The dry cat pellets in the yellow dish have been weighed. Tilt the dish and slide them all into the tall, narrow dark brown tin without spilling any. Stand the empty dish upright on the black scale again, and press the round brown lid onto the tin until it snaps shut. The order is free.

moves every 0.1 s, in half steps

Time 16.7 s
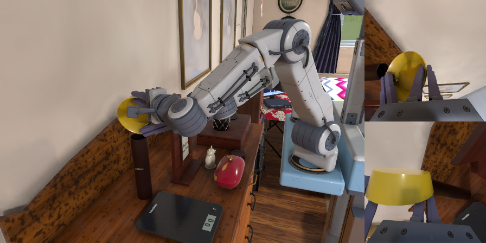C522 R466579426411539523544588520004e579548460 L463551426442505581499400506009e560515404

hold
hold
hold
hold
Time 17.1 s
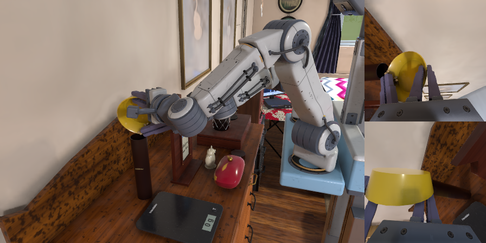C522 R466579426411539523544588520004e579548460 L463551426442505581499400506009e560515404

hold
hold
hold
hold
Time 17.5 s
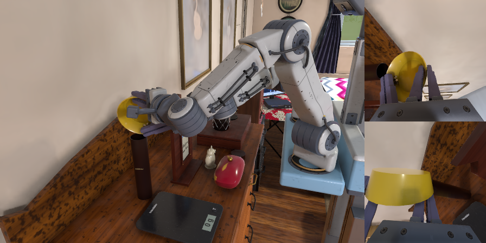C522 R466579426411539523544588520004e579548460 L463551426442505581499400506009e560515404

hold
hold
hold
hold
